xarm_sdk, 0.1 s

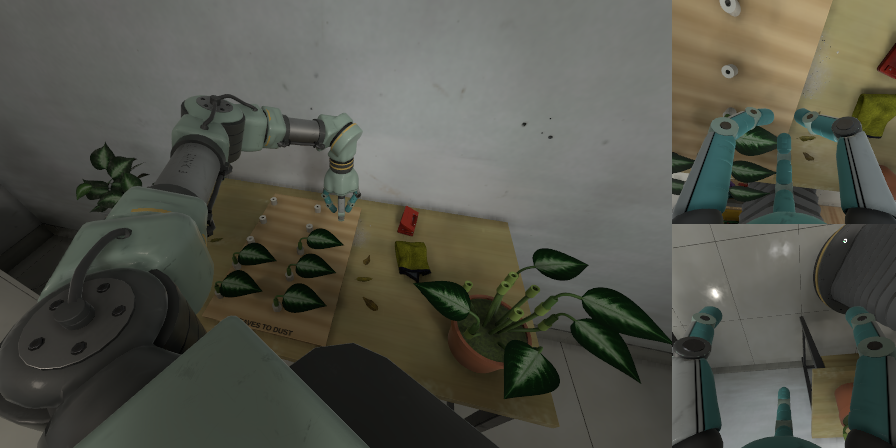R 249 -425 204, 1 0 -100, 17 99 0, 142, tips 0 -82 147, 71 41 147, -71 41 147. L 542 424 139, 0 -1 -100, 94 -34 1, 28, tips 0 22 147, 19 -11 147, -19 -11 147. Base. Head 40 46. Camera 83 60 700, 53 44 -72, 64 -77 0
right.set_servo_cartesian([249.0, -425.4, 204.0, -179.9, 0.3, 170.5])
right.set_gripper_position(850)
right.move_thumb(0.0, -81.8, 146.7)
right.move_index(70.7, 40.8, 146.7)
right.move_middle(-70.7, 40.8, 146.7)
left.set_servo_cartesian([541.6, 423.6, 138.7, 179.7, 0.4, 70.1])
left.set_gripper_position(168)
left.move_thumb(0.0, 22.4, 147.1)
left.move_index(18.9, -11.0, 146.8)
left.move_middle(-19.1, -10.7, 146.7)
base.move(0.0, 0.0, 0.0)
head.move(40.0, 46.2)

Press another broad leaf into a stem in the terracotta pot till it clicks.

right.set_servo_cartesian([251.8, -429.8, 200.8, -180.1, 0.1, 170.5])
left.set_servo_cartesian([544.2, 418.8, 139.1, 179.8, 0.2, 70.1])
left.move_thumb(0.0, 22.3, 147.1)
left.move_index(19.2, -11.1, 146.9)
left.move_middle(-18.6, -11.0, 146.8)
base.move(7.0, -28.4, 5.2)
